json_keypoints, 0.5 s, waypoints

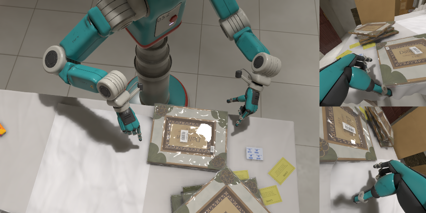R 282 -276 40, 1 0 -100, 98 -18 1, 47, tips 10 -8 81, 10 69 82, 4 29 49, -7 26 44, -14 26 40. L 426 -19 44, -26 -59 -77, -91 42 -1, 47, tips 10 8 81, 10 -69 82, 4 -29 50, -7 -26 44, -14 -25 40. Camera 548 -388 849, -31 24 -92, 62 79 0
{"right": {"points": [280.2, -276.2, 159.7, 248.6, -270.5, 39.3, 314.4, -282.3, 40.0], "thumb": [10.0, -7.6, 81.2], "index": [9.8, 69.4, 81.8], "middle": [4.2, 28.9, 49.2], "ring": [-6.6, 26.4, 44.0], "little": [-14.4, 26.3, 39.5]}, "left": {"points": [457.2, 51.1, 136.3, 395.5, -5.1, 43.9, 455.9, -33.4, 44.8], "thumb": [10.0, 7.6, 81.2], "index": [9.8, -69.4, 81.8], "middle": [3.7, -28.7, 49.6], "ring": [-6.8, -26.3, 43.7], "little": [-14.0, -25.3, 39.7]}}

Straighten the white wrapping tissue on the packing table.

{"right": {"points": [279.7, -274.9, 153.5, 248.3, -269.9, 33.0, 314.5, -281.0, 34.0], "thumb": [9.8, -7.6, 81.3], "index": [9.8, 69.4, 82.1], "middle": [4.5, 28.7, 49.4], "ring": [-6.1, 26.2, 44.2], "little": [-14.3, 25.7, 40.2]}, "left": {"points": [457.3, 51.7, 129.9, 395.4, -4.4, 37.4, 456.0, -32.8, 38.3], "thumb": [9.9, 7.6, 81.3], "index": [9.8, -69.4, 82.1], "middle": [3.7, -28.4, 50.0], "ring": [-6.9, -26.4, 43.5], "little": [-14.0, -25.7, 40.5]}}
